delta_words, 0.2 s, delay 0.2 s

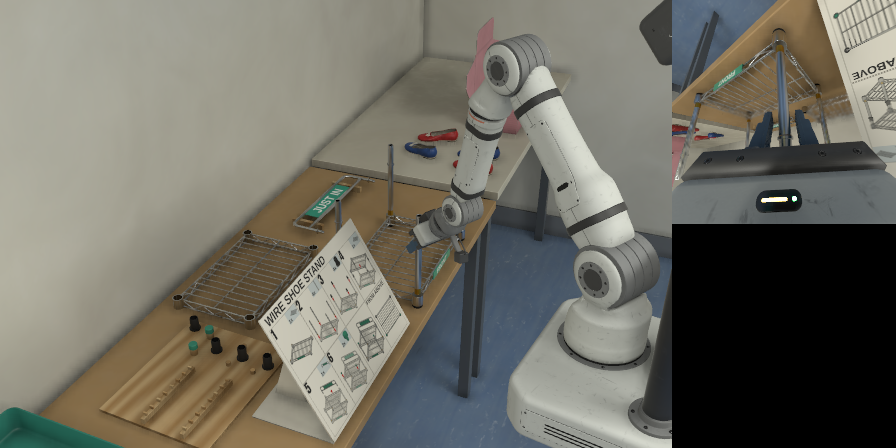R 160 1019 1609, -37 75 55, -83 0 -56, 31. Base. Camera 1196, -2 51 86, 100 3 0

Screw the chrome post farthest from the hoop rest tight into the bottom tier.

R up 30 tipnear 17 tipright 11 B500500500
